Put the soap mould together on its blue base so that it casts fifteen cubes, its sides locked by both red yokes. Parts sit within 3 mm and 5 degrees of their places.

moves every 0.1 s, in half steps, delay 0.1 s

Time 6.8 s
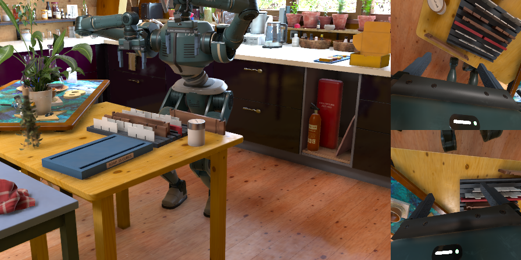C517 R428587777500600500591500458110e366542819 L486562708500600499409500542110e554519740

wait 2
B500502500
B500504500
B501505499
B501507499
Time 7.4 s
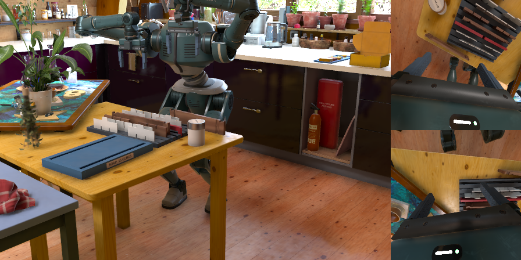C517 R429587776500600500591500458110e367542818 L487562707500600499409500542110e554519739

B501509499
B501511499
B501512499
B501514498
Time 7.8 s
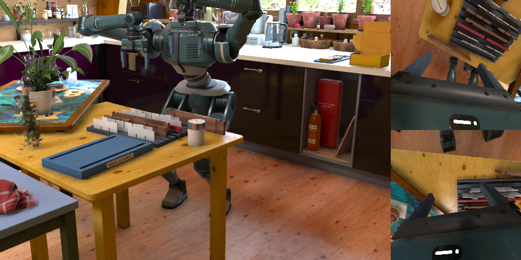C517 R432587775500600500591500458110e370542817 L490562705500600499409500542110e557519737

B501515498
B501517498
B502519498
B502521498
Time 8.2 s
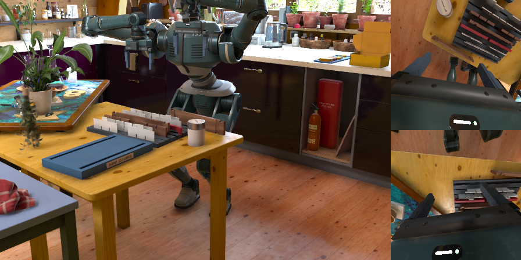C517 R437587772500600500591500458110e375542814 L495562702500600499409500542110e562519734

B502522498
B502523498
B502525497
B503527497
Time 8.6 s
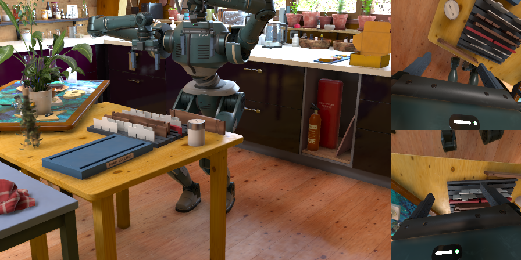C517 R445587767500600500590500457110e383542811 L502562697500600499410500543110e569519729

B503528497
B503529497
B502530496
B502531496
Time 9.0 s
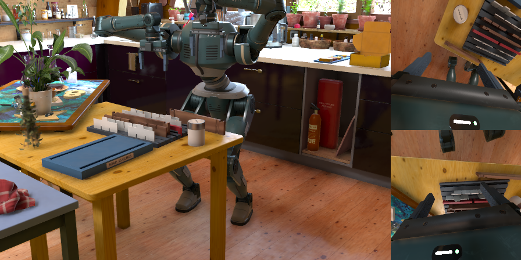C517 R456587761500600500590500456110e395542805 L513562691500600499410500544110e581519721

B503533496
B504534497
B504535496
B503536496
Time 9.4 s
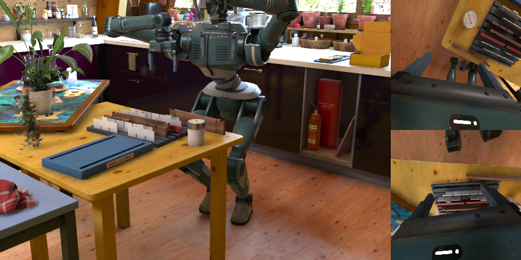C517 R467587755500600500589500455110e407542799 L523562683500600499411500545110e592519713

B503537496
B503538496
B503539496
B504539496
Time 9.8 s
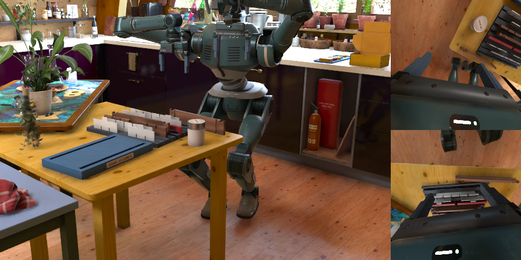C517 R480587747500600500589500454110e421542792 L535562675500600499411500546110e604519704

B504540496
B504541495
B504541495
B504541495
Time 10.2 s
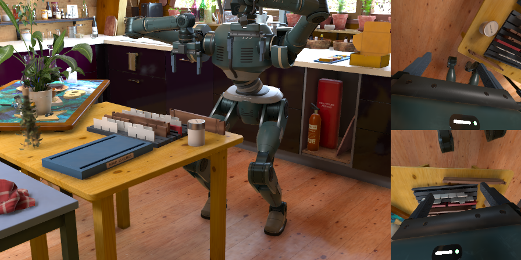C517 R492587740500600500588500453110e431542786 L546562667500600499412500547110e614519697

B504542496
B503543496
B504543495
B504543495
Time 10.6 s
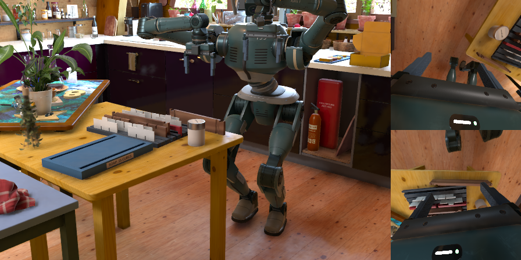C517 R506587731500600500588500452110e446542778 L559562658500600499412500548110e627519686

B504543495
B504543495
B504543495
B504543496
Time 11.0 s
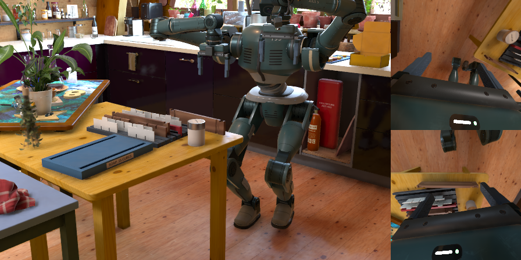C517 R520587722500600500587500451110e461542770 L572562648500600499413500549110e641519675

B504542496
B504542495
B504542495
B504542495
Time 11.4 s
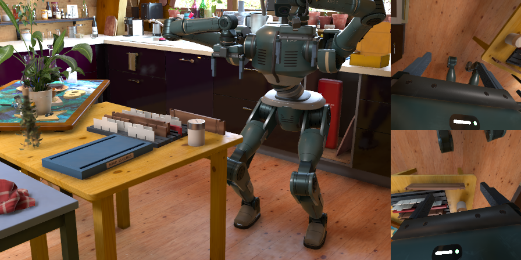C517 R534587713500600500586500449110e475542762 L585562638500600499414500551110e654519665

B504542496
B503541496
B503540496
B504539495
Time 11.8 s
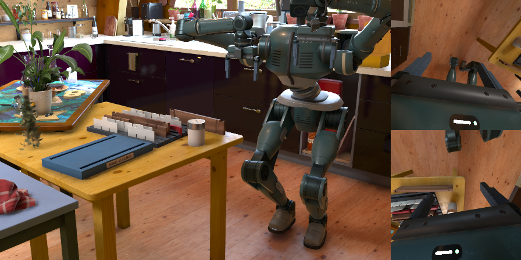C517 R548587704500600500586500448110e489542753 L598562628500600499414500552110e667519654

B504539495
B504538496
B503537496
B503536496
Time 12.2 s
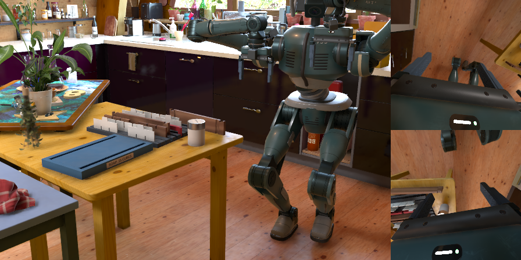C517 R560587695500600500585500447110e502542745 L609562619500600499415500553110e678519644

B503535496
B503534496
B503533496
B503532497
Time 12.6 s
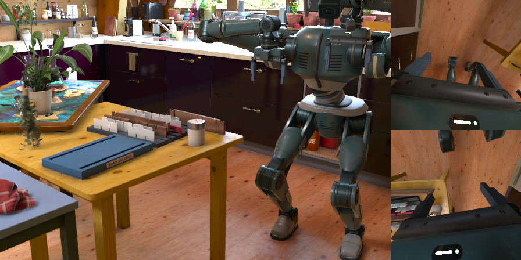C517 R571587687500600500584500446110e514542738 L619562611500600499416500554110e689519634

B503531497
B503529497
B502528497
B502526497
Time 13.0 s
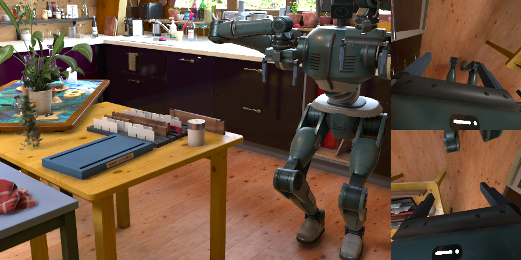C517 R580587680500600500584500445110e524542731 L628562603500600499416500555110e698519626

B502525497
B503524497
B502522498
B502521498
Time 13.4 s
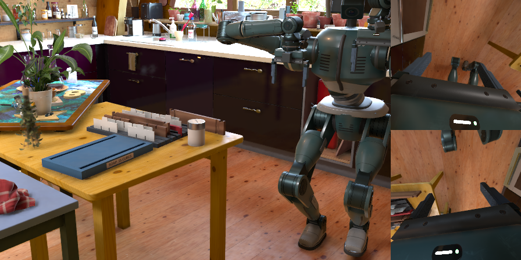C517 R588587674500600500583500445110e533542726 L635562597500600499417500555110e706519619

B501519498
B502518498
B501515498
B501514498
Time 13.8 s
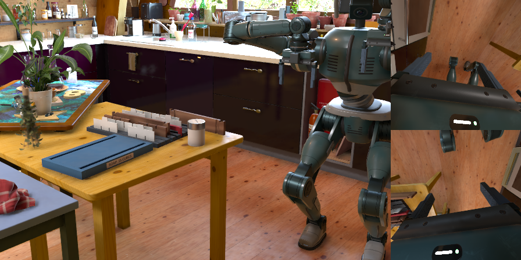C517 R594587670500600500583500444110e539542722 L641562592500600499417500556110e712519614

B501512499
B501511499
B501509499
B501507499
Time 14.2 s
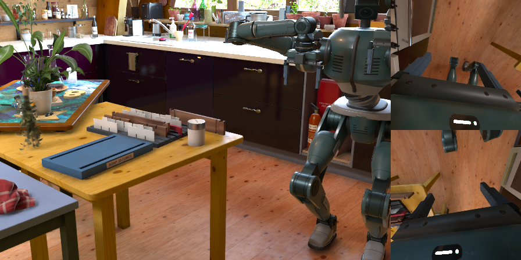C517 R598587667500600500583500444110e544542719 L644562589500600499417500556110e716519610

B501505500
B500504500
hold
hold
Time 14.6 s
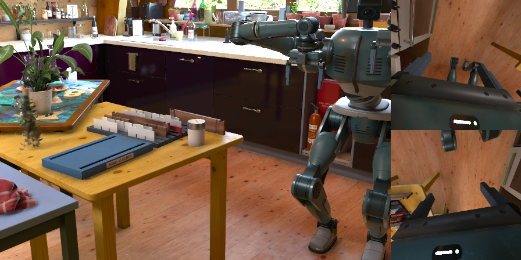C517 R599587666500600500583500444110e545542718 L646562588500600499417500556110e717519609

hold
hold
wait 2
B503501498
B508503494
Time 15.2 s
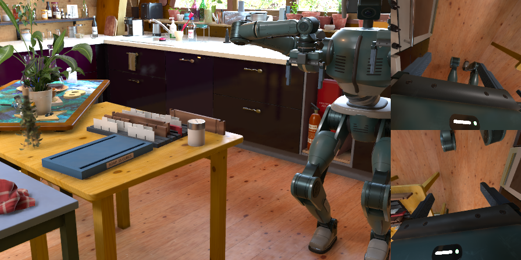C517 R599587666500600500583500444110e545542718 L646562588500600499417500556110e717519609

B515505489
B521507484
B526509480
B531511476
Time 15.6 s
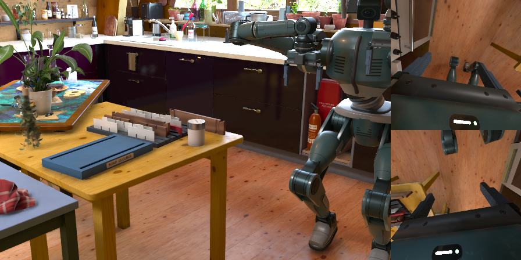C517 R596587662500600500581500441110e544542716 L639562583500600499419500559110e713519602

B537513472
B542515468
B547516465
B551517461
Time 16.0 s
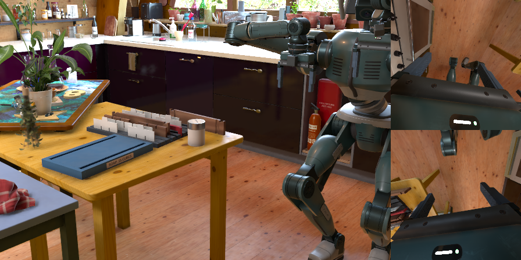C517 R587587652500600500575500434110e540542711 L624562570500600499424500566110e700519584

B555518458
B559519455
B563520453
B566521451
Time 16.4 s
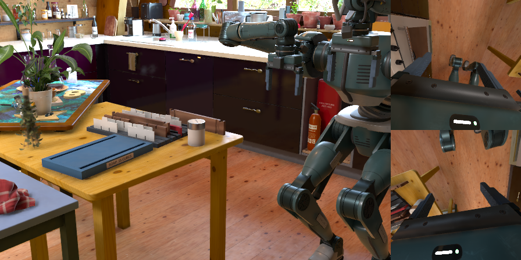C517 R573587640500600500567500426110e534542704 L599562553500600500433500574110e677519559

B568522448
B570522447
B572523446
B573523445
